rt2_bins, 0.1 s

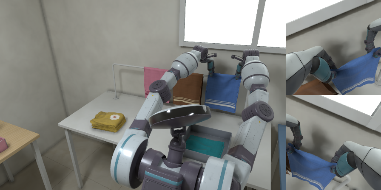R 1081 -136 1194, 9 21 -97, 100 0 9, 0, tips 21 48 152, 30 66 154, 6 70 156. L 1080 50 1192, 8 -21 -97, -100 -1 -8, 1, tips 21 -47 152, 30 -66 154, 6 -71 155. Base. Camera -554 -242 1816, 78 43 -44, 46 -89 -4

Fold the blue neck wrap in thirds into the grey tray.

0 128 128 128 128 128 128 255 128 128 128 128 128 128 128 128 128 128 128 128 128 128 128 255 128 128 128 128 128 128 128 128 128 128 128 128
